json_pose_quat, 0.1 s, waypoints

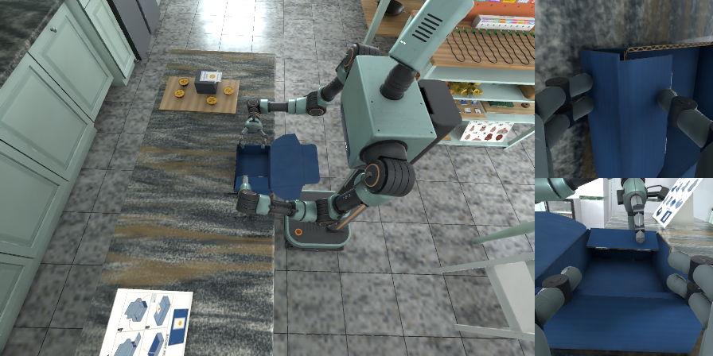R 462 -110 967, -2 100 -3, 99 2 10, 78, tips 0 -48 146, 12 47 147, -12 47 146. L 494 102 933, 14 -58 -80, -7 -82 57, 57, tips 0 39 145, 12 -35 146, -12 -35 146. Base. Camera 411 539 1910, -2 -45 -89, -100 -2 3
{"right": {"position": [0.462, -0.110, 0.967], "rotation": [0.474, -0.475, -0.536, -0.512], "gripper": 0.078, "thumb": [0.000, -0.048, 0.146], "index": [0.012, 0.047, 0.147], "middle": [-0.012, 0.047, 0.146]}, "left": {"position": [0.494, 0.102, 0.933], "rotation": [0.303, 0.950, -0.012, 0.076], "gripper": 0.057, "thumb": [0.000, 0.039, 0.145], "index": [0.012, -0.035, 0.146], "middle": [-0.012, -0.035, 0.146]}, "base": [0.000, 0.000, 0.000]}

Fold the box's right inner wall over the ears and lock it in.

{"right": {"position": [0.461, -0.112, 0.955], "rotation": [0.476, -0.485, -0.533, -0.505], "gripper": 0.077, "thumb": [0.000, -0.048, 0.145], "middle": [-0.012, 0.044, 0.147]}, "left": {"position": [0.496, 0.102, 0.928], "rotation": [0.286, 0.952, -0.021, 0.103], "gripper": 0.041, "thumb": [0.000, 0.033, 0.145], "index": [0.012, -0.032, 0.146], "middle": [-0.012, -0.032, 0.146]}}
